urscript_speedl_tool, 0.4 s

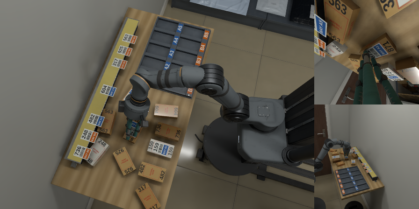R -116 1038 240, -22 86 -45, 37 50 78, 29. Camera 1028, 0 94 34, 100 0 0

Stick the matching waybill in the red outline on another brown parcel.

speedl(in_tool([0.009, -0.024, -0.038, 0.01, 0.00, 0.01]), a=5)
rq_move(202)
